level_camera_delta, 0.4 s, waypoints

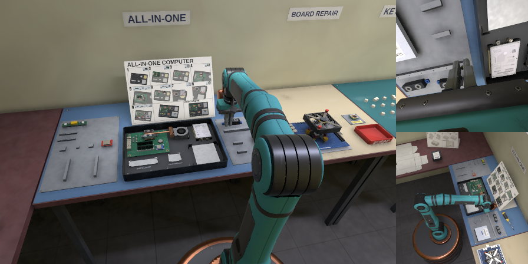R 158 702 882, 1 100 0, -98 1 -21, 8. Camera 786, 2 65 76, 100 -3 0

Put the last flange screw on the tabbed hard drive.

R415521470500500501497
